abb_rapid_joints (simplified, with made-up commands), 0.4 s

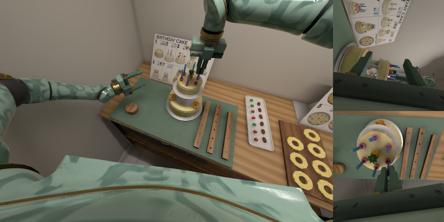R joints 107 18 -102 77 -108 103 -154, 522 -83 309, 0 0 -100, -1 -100 0, 6. L joints 78 50 -121 80 -102 -54 120, 569 205 195, 63 -78 1, 0 1 100, 72. Torso joints 411. Base. Camera 112 9 614, 53 7 -84, 12 -99 0
T_ROB_R: MoveAbsJ [106.9,18.0,-101.6,77.3,-108.3,103.0,-153.8], v10, fine, tool0;
T_ROB_R: g_MoveTo 6.2;
T_ROB_L: MoveAbsJ [78.1,49.7,-120.9,80.5,-101.9,-54.0,119.7], v10, fine, tool0;
T_ROB_L: g_MoveTo 72.2;
Set_torso [410.9];
Set_base [0.0,0.0,0.0];

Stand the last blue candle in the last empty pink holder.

T_ROB_R: MoveAbsJ [104.8,18.0,-102.0,77.9,-109.1,100.8,-152.1], v50, fine, tool0;
T_ROB_R: g_MoveTo 7.2;
Set_base [0.1,0.1,0.0];
